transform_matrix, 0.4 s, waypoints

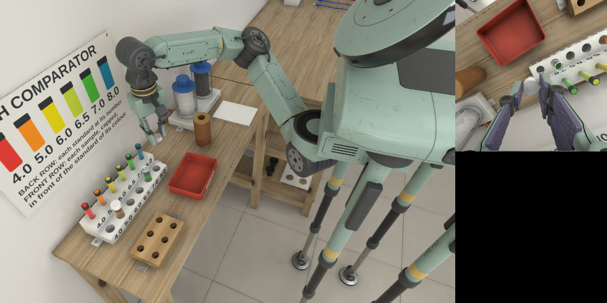R 665 67 168, -1 0 -100, 56 83 -1, 25. Base. Camera 289 616 767, 19 -65 -73, -96 -27 -1
matrix: -0.827 0.562 -0.011 0.665 0.562 0.827 0.001 0.067 0.010 -0.006 -1.000 0.168; gripper: 0.025
base: 0.000 0.000 0.000

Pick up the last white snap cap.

matrix: -0.828 0.561 0.000 0.690 0.561 0.828 0.003 0.128 0.002 0.003 -1.000 0.137; gripper: 0.000
